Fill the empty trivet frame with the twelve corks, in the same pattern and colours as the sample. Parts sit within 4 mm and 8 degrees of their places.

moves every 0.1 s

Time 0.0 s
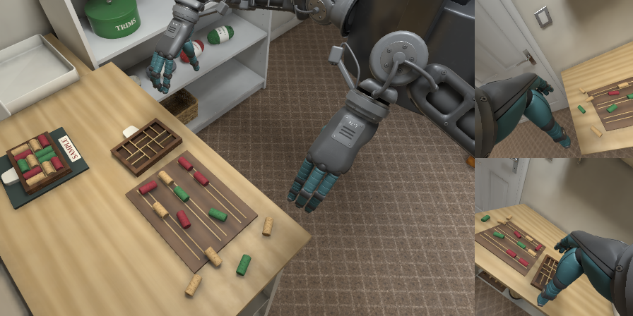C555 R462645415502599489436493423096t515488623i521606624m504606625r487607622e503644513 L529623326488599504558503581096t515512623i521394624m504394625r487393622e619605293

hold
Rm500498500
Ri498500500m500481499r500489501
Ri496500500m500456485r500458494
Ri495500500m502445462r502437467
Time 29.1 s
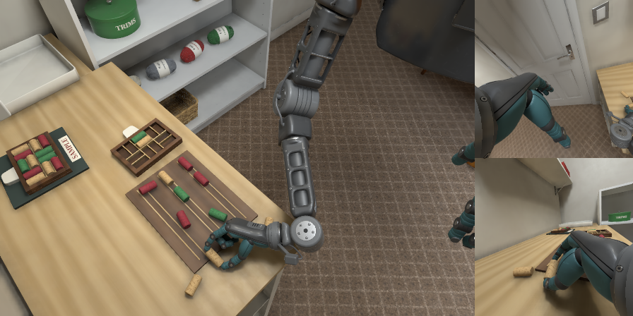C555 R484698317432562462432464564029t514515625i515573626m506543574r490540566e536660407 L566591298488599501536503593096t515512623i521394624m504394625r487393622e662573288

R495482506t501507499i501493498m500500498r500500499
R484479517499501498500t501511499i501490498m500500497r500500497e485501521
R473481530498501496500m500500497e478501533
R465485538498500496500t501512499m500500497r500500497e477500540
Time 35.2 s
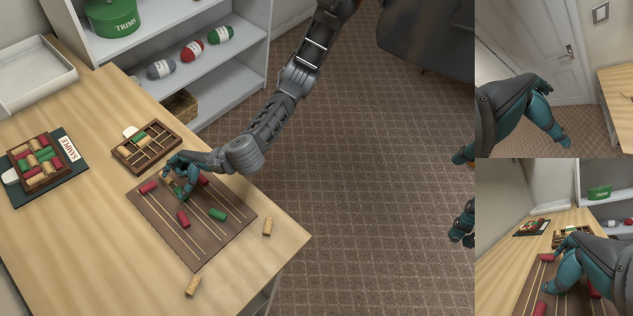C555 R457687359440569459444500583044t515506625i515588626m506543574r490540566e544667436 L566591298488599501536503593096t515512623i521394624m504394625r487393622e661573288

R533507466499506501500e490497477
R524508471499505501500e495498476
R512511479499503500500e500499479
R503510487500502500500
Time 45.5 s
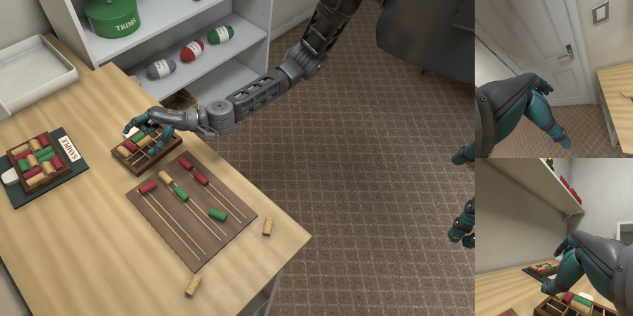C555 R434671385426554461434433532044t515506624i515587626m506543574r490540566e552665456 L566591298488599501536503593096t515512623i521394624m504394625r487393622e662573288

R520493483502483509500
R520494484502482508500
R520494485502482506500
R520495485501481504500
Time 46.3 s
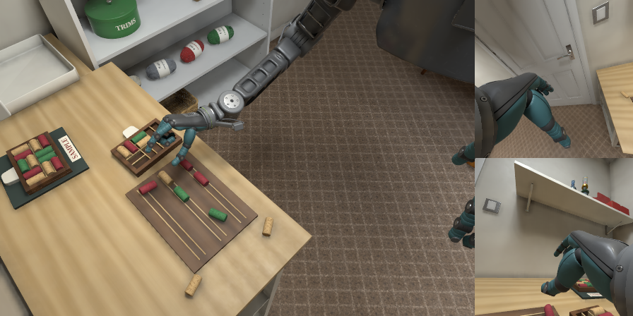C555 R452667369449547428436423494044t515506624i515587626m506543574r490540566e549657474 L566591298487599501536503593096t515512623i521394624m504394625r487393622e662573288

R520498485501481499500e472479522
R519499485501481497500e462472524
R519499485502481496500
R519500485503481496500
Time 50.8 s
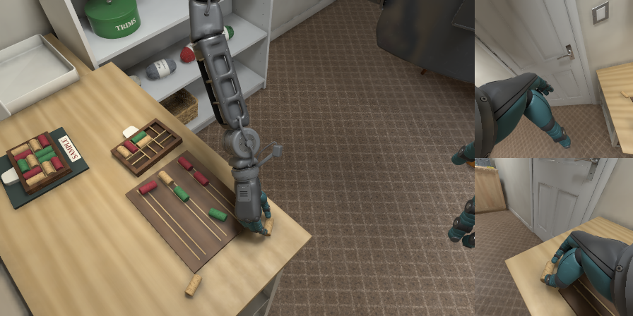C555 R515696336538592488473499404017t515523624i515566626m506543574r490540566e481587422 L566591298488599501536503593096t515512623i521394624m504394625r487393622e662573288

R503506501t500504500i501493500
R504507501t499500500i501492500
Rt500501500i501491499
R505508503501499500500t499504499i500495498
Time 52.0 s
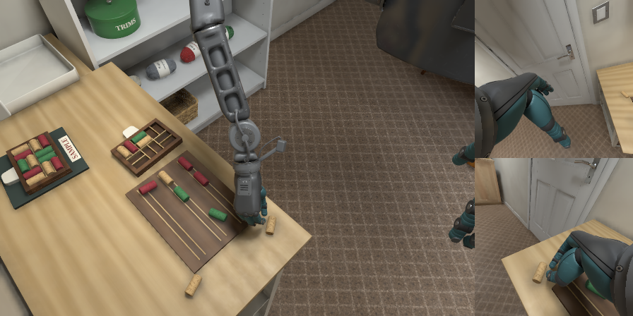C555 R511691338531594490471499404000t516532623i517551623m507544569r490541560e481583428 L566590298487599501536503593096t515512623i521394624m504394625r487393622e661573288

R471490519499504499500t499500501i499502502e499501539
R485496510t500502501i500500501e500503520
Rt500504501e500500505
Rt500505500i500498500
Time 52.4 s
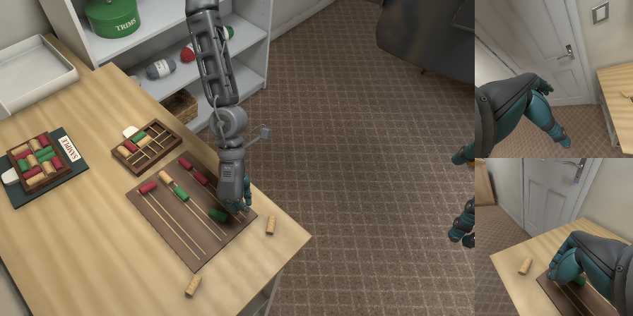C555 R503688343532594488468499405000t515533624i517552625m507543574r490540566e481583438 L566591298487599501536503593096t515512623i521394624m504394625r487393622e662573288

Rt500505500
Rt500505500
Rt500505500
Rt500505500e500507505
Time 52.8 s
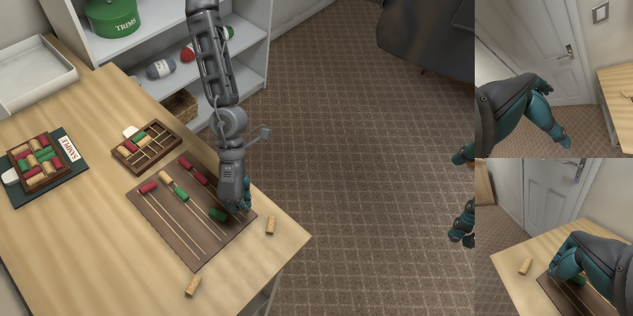C555 R503688343532594488468499405000t515538625i517551626m507543574r490540566e481583438 L566591298488599501536503593096t515512623i521394624m504394625r487393622e662573288

Rt500502499i500497499e500511509
Rt500506498i501493498m500500499r500500499e500512511
Rt500505498i501494498m500500497r500500497e501512511 Le499501500
Re501513511 Le499501500
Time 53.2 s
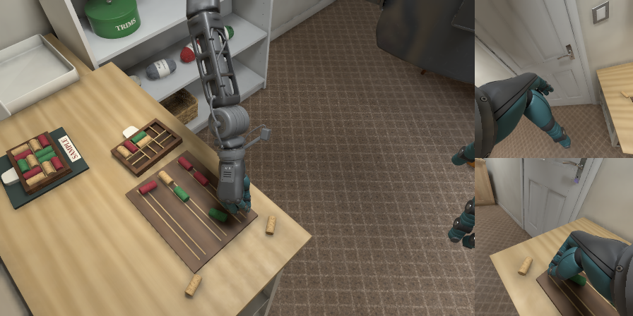C555 R503688343531594488468499405000t515539624i517551625m507544573r490540564e481588442 L566591298488599501536503593096t515512623i521394624m504394625r487393622e661574288

Rm500500497r500500497e502514511
Rm500500497r500501498e502514511 L500500500
R500500500e502513510
Rt501504499i501496499e503515510
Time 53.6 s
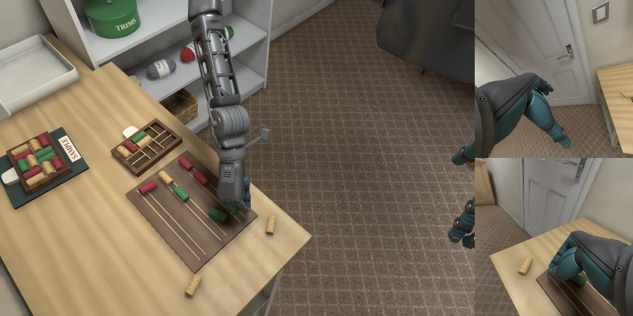C555 R503688343531594488468499405000t515540624i517551625m507544569r490541561e482593447 L566591298488599501536503593096t515512623i521394624m504394625r487393622e661574288

Rm500500499r500500499e503514510
R500500500e503513509
Re503513508
Re503511507
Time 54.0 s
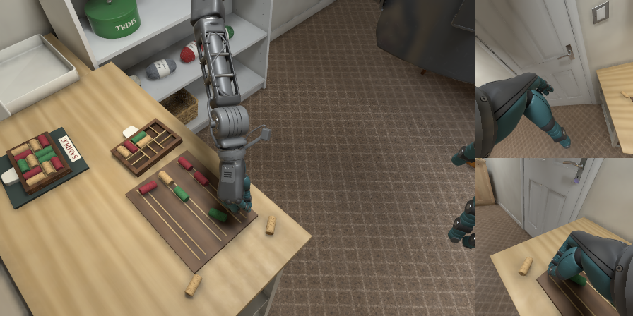C555 R503688343531594488468499405000t515539624i517551625m507544568r490541560e483599450 L566591298488599501536503593096t515512623i521394624m504394625r487393622e661574288

Re504513508
Re504513507
Rt500504499e504512507
R500500499e504512506
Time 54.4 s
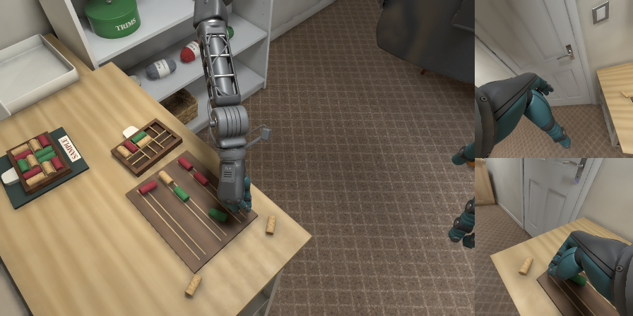C555 R503688344532594488468499405000t515539624i517551625m507544568r490541560e484604453 L566591298488599501536503593096t515512623i521394624m504394625r487393622e661574288

Rt500503498i500497499e505514506
Re505513506
Re505513506
Re506514506
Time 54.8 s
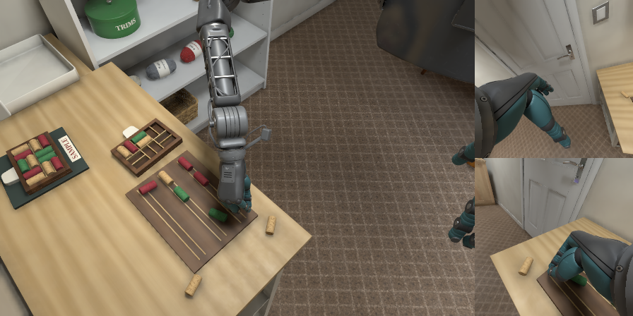C555 R503688343531594488468499405000t515538624i517550625m507544568r490541560e487610456 L566591298488599501536503593096t515512623i521394624m504394625r487393622e661574288

Ri501498499e507515507
Re508516507
Re509518506
R501500500e510519506
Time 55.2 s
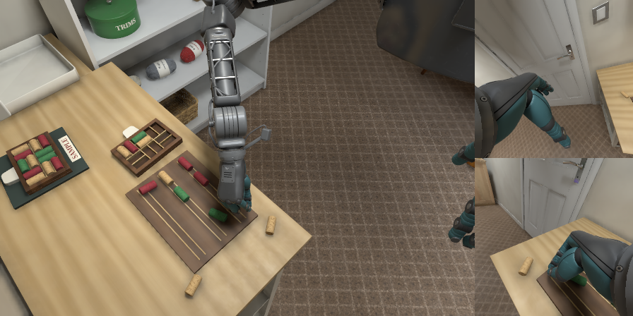C555 R503688343531594488468499405000t515538624i518548625m507544568r490541560e490617459 L566591298488599501536503593096t515512623i521394624m504394625r487393622e661574288

Re511521506
hold
Rt500504499e504507502
hold
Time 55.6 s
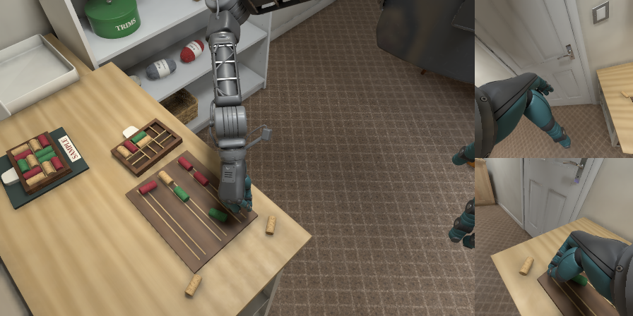C555 R503688343531594488468499405000t515537624i518548625m507544568r490541560e493622461 L566591298488599501536503593096t515512623i521394624m504394625r487393622e661574288

Ri500501500
R500501500i500501500
hold
R500497499500500499500t500496500i499509502m500500501r500500501
R501494499499500497500t500480501i498528504m500500504r500499504
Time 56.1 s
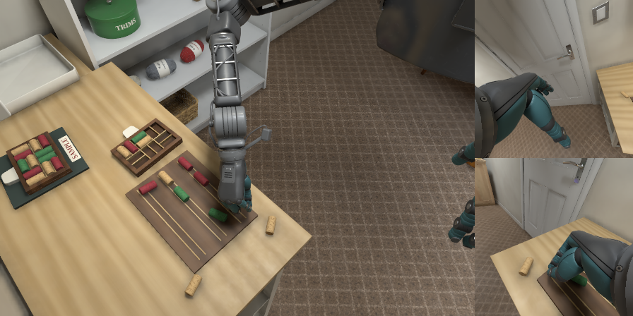C555 R503688343532594488468499405000t515536624i518549625m507544568r490541561e493623461 L566591298488599501536503593096t515512623i521394624m504394625r487393622e661574288

R501494498498499494500t500469500i498535502m500500506r500499505
R502497498498498492500t500473499i498533499r500499504
R503500497497498490500t500485499i499519497
R504502496497498488500
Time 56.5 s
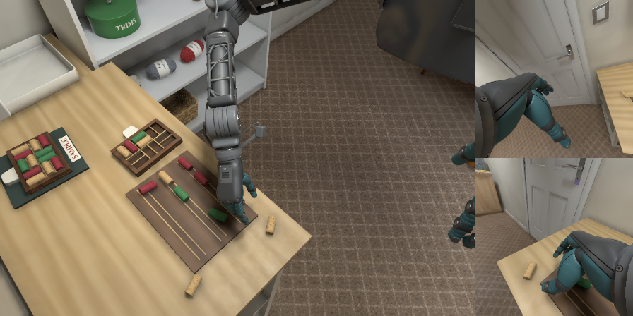C555 R505686342542590486470499405044t515506624i515586626m507544574r490540566e493622460 L566591298488599501536503593096t515512623i521394624m504394625r487393622e661574288

R505504496497497488500t500499500i500502499
R505504495497497488500
R505506495497498487500
R506508495497498487500
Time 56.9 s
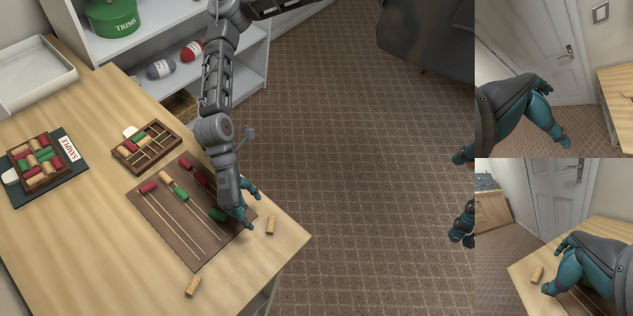C555 R507687340558580484473500404046t515505624i515588625m507544574r490540566e495627458 L566591298488599501536503593096t515512623i521394624m504394625r487393622e661574288

R508510496497498489500t500501500i500499500
R509512497498498491500
R509511497
R508509498500500498500
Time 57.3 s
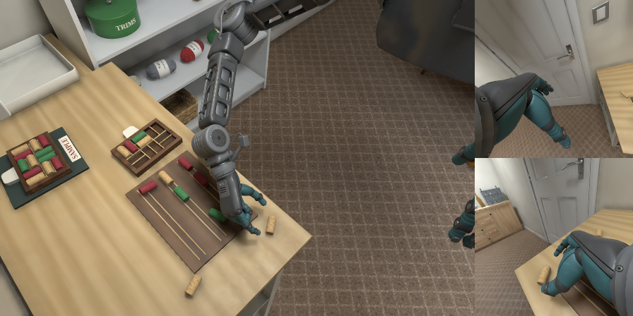C555 R511691338568571483476500403045t515506624i515588625m507544574r490540566e498634455 L566591298488599501536503593096t515512623i521394624m504394625r487393622e661574288

R504506499
hold
hold
hold
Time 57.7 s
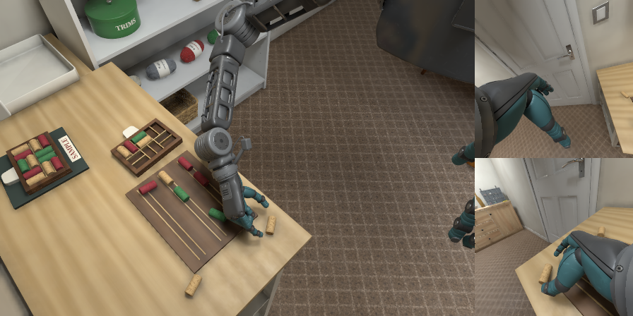C555 R512693338569571483475500403045t515506624i515588625m507544574r490540566e499635455 L566591298488599501536503593096t515512623i521394624m504394625r487393622e661574288

R505504500t500505500i500495500
R510508499t500506500
R512511498499499500500i500495500
R511510498t500505500i500495500
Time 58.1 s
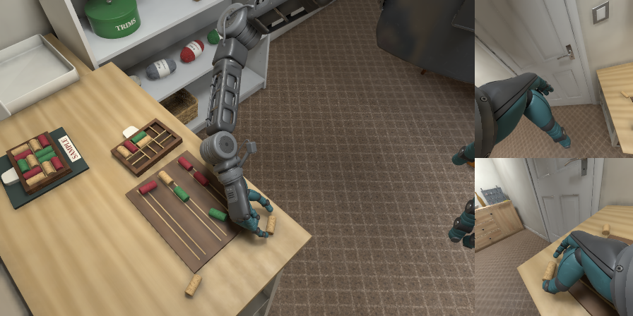C555 R516696338569570483476499403037t515511624i515582625m507544574r490540566e500637455 L566591298488599501536503593096t515512623i521394624m504394625r487393622e661574288

R508508499500500500500i500495500
R505505500t500504500i499495500
R502503500t501503500i500495500
Rt500504500i500495500
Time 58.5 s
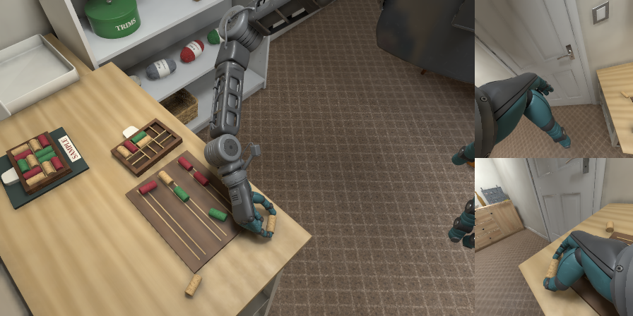C555 R518698337569570483476499403029t515516624i515576625m507544574r490540566e501638454 L566591298488599501536503593096t515512623i521394624m504394625r487393622e661574288

Rt500504500i500495500
Rt500501500i500498500
Rt501505500i501494499m500500498r500501499
R499498500t500510499i501490498m500500497r500500497
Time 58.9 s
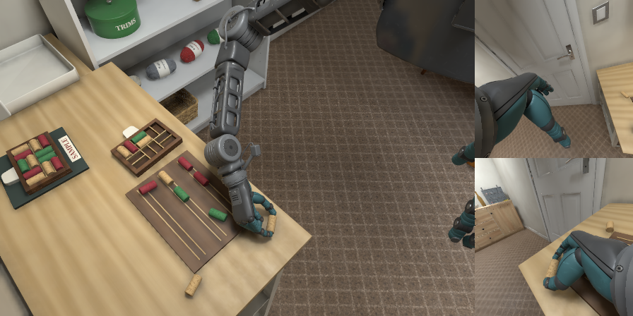C555 R518698337569571483476499403028t515516624i515574625m507544573r490540565e501638454 L566591298488599501536503593096t515512623i521394624m504394625r487393622e661574288

R497490501m500500497
R492480504500501500500t500511498i501490498m500500497r500500497
R477477512500503501500m500500497r500500497
R463481521500506501500m500500497r500500497
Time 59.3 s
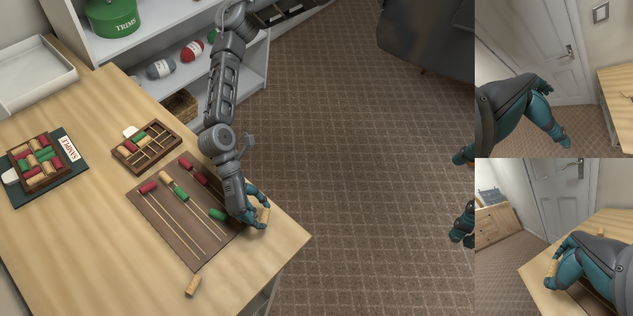C555 R511691341567571480473499404027t515517624i515574625m507544569r490540561e499634457 L566591298488599501536503593096t515512623i521394624m504394625r487393622e661574288

R454486527500507501500t501511499m500500497r500500497
R452490528500507501500
R451493527500507501500m500500497r500501497e496479518
R450495528500507501500
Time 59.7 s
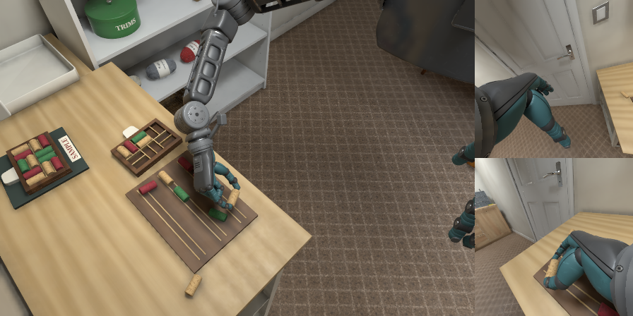C555 R491687352564572473463499407027t515517624i515574625m507544566r490541558e497624467 L566591298487599501536503593096t515512623i521394624m504394625r487393622e661574288

R450496528500507502500m500500497
R451497528500507502500m500501498r500501499
R451498528501507501500
R451498528501507501500
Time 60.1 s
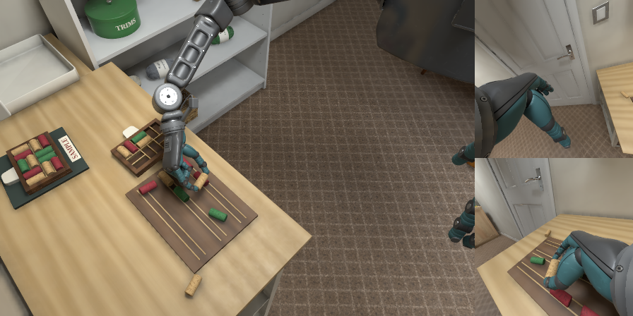C555 R472686363560574468455498411027t515517624i515574625m507545563r490542556e497620471 L566591298487599501536503593096t515512623i521394624m504394625r487393622e661574288

R451499527501507501500r499501499e499495502
R451500528501507502500e498498499
R450499527500507502500e499500497
R451500528500507502500
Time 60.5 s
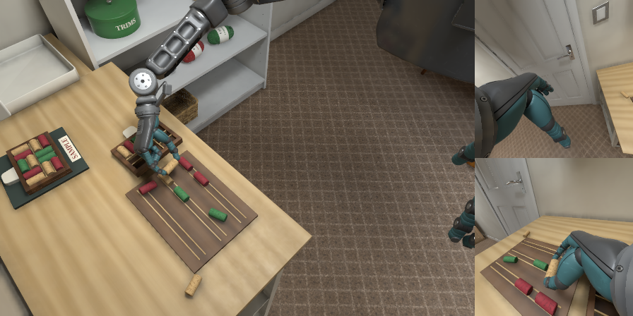C555 R448685376554575462445497417027t515517624i515574625m507545563r489543555e497619471 L566591298488599501536503593096t515512623i521394624m504394625r487393622e661574288

R451502527501508501500
R451504527501508501500
R454505526501508502500
R458508524501508502500
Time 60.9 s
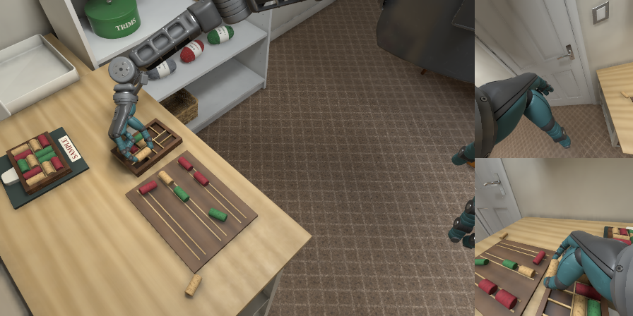C555 R428687388548576456435497424027t515517624i515574625m507545563r489543555e495622466 L566591298488599501536503593096t515512623i521394624m504394625r487393622e661574288

R470512517501507502500
R484515509501504501500
R494511503
hold
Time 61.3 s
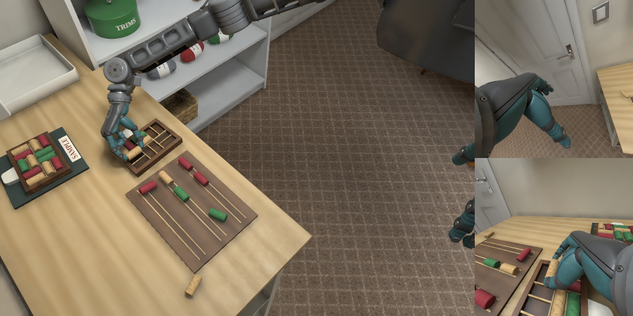C555 R422691391545577455432497427027t515517624i515574625m507545563r489543555e494626458 L566591298488599501536503593096t515512623i521394624m504394625r487393622e661573288

hold
R500500501
R500501501
R501504500501501499500
R502508500502501499500
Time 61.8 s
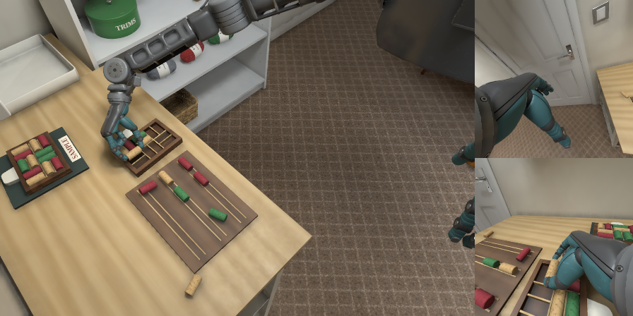C555 R422692391545577455431497427027t515517624i515574625m507545563r489543555e494626458 L566591298488599501536503593096t515512623i521394624m504394625r487393622e661573288

R501509500
R500507500
hold
hold
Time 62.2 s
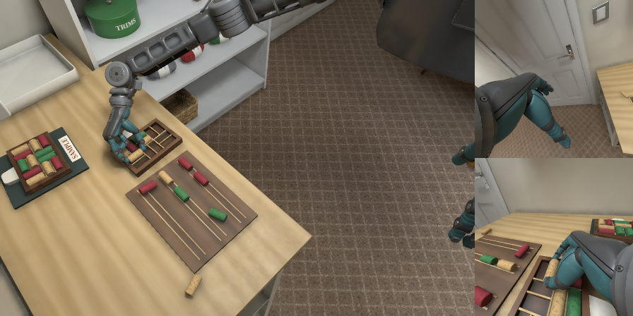C555 R422695391545578456431499428027t515517624i515574625m507545563r489543555e495627457 L566591298488599501536503593096t515512623i521394624m504394625r487393622e661573288

R500500500
hold
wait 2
R499500500
R499501499499499500500
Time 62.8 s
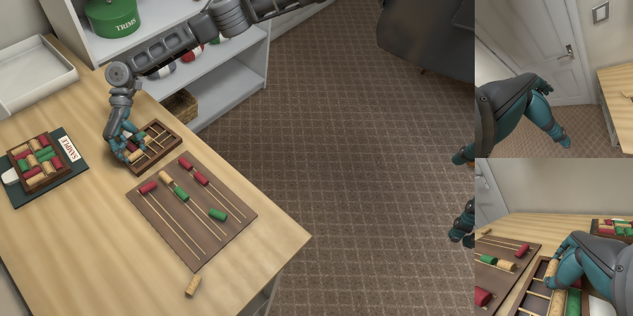C555 R422695392545578456431498428027t515517624i515574625m507545563r489543555e495627457 L566591298488599501536503593096t515512623i521394624m504394625r487393622e661573288

hold
R500500499
hold
hold
Rt501508499i501492499
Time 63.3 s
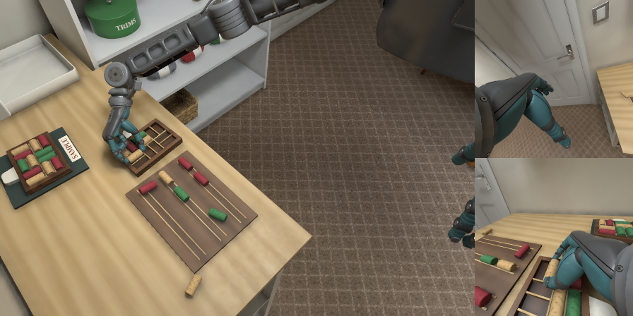C555 R422695391545577455432498427027t515517624i515574625m507545563r489543555e494628455 L566591298488599501536503593096t515512623i521394624m504394625r487393622e661573288

Rt500503500i500497500
Rt500499500i500501500
Rt500497500i500503500
Rt500495500i500505500
Rt500489500i500512500m500499505r500498505
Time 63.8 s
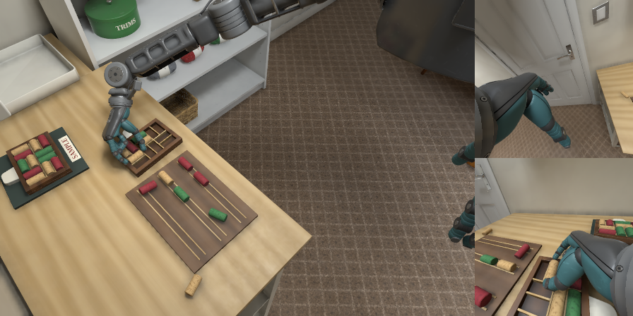C555 R422695391545577455432498427034t515513625i515579625m507545563r489543556e494628455 L566591298488599501536503593096t515512623i521394624m504394625r487393622e661573288

Rt500492500i500510500m500500506r501499505
Rm500500506r501499505
Rm500500506r500499506
Rr500499505
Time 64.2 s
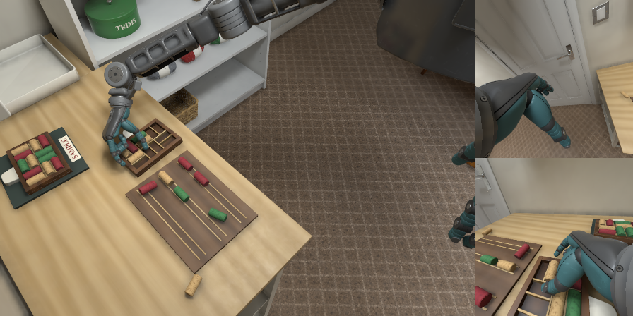C555 R422695391545577455432498427045t515506625i515587625m507544572r490540563e494628455 L566591298488599501536503593096t515512623i521394624m504394625r487393622e661573288

R500498500m500499503
R501490497r500500502
R504482491e498489516
R511481476500498500500
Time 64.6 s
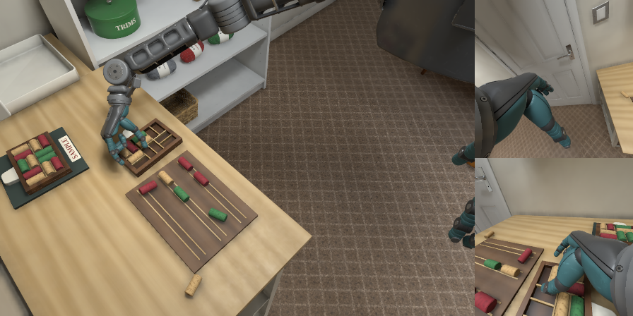C555 R422691389545577455432498427044t515506625i515587625m507543574r490540566e494625459 L566591298488599501536503593096t515512623i521394624m504394625r487393622e661574288

R518485461500496500500
R523490451500496500500
R525494449500496499500
R525497449500496499500
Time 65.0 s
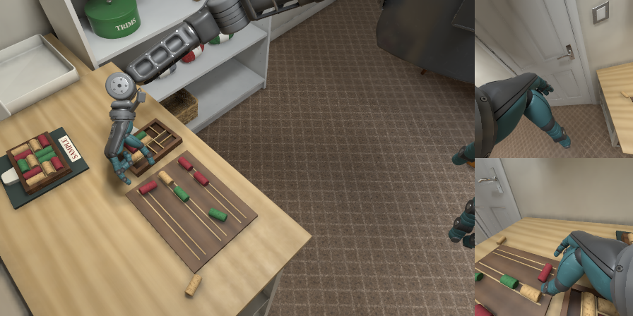C555 R431687371548577459436499423044t515506625i515587625m507543574r490540566e493625458 L566591298488599501536503593096t515512623i521394624m504394625r487393622e661574288

R524498449499496500500
R524499449499496500500e498506477
R525499449500496500500
R524499449500496500500
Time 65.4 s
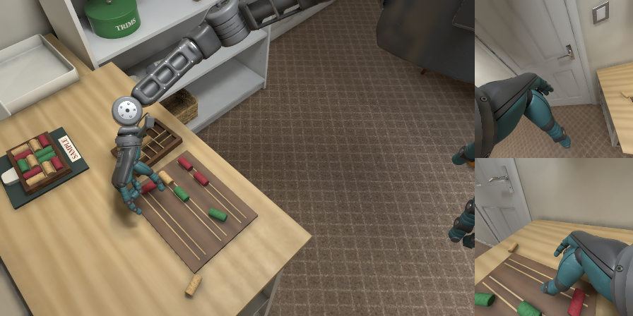C555 R443686347551577462441499419044t515506625i515587625m507543574r490540566e493628448 L566591298488599501536503593096t515512623i521394624m504394625r487393622e661573288

R525501449500495500500
R525502449500495499500
R524502449500496499500
R525503450500496500500
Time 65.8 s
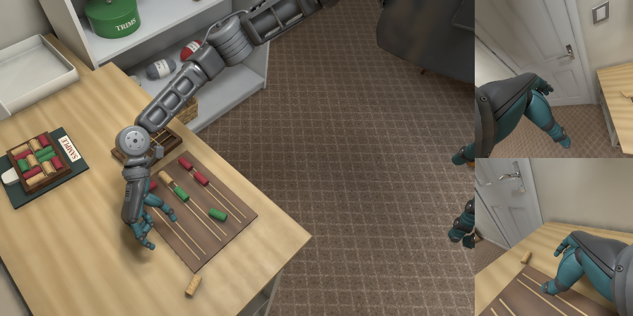C555 R453687325555576465447500415044t515506625i515587625m507543574r490540566e494632432 L566591298488599501536503593096t515512623i521394624m504394625r487393622e661573288

R525504451500496500500
R525506452500495500500
R524508456500495500500
R519511469
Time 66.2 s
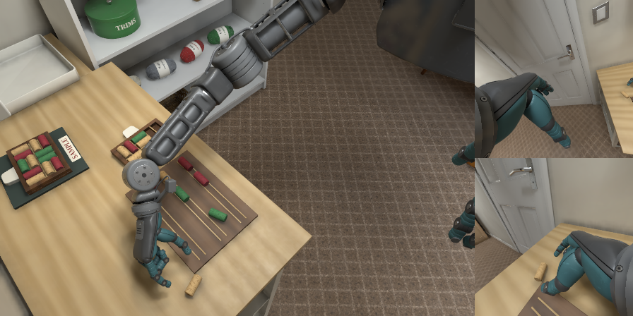C555 R462689308557576469452500412044t515506625i515587625m507543574r490540566e498633414 L566591298488599501536503593096t515512623i521394624m504394625r487393622e661573288

R513512483500499500500
R507508494
R502502498
hold
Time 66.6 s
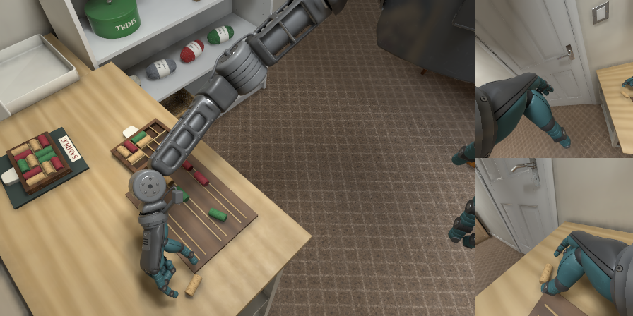C555 R466692303558576469453500412044t515506625i515587625m507543574r490540566e500634409 L566591298488599501536503593096t515512623i521394624m504394625r487393622e661573288

hold
R503505498t500504500i500495500
R507511496
R510514495t500504500i500495500
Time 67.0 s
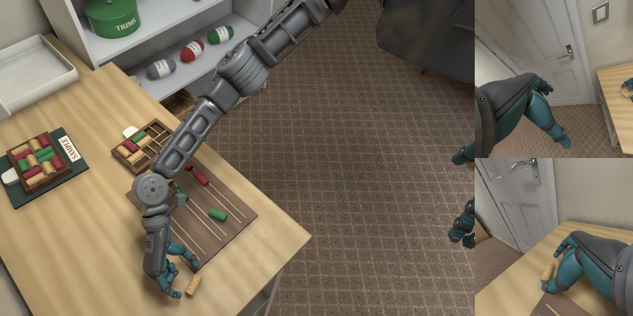C555 R467695302558576469453500412039t515509625i515583625m507543574r490540566e501635408 L566591298488599501536503593096t515512623i521394624m504394625r487393622e661573288

R509513496t500503500i500495500e503502496
R507510497t500503500i500495500
R503506498t500503500i500495500
R502503499500499500500t500504500i500495500
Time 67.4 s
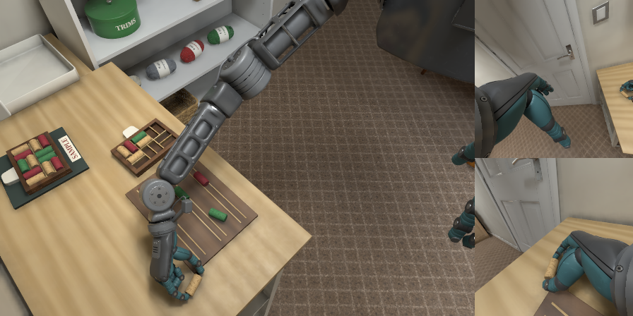C555 R470699301558576469453500412032t515513625i515577625m507543574r490540566e502635406 L566591298488599501536503593096t515512623i521394624m504394625r487393622e661574288

Rt500504500i500495500
Rt500504500i500495500
Rt500499500i500498500
Rt500504499i500496499r500500499
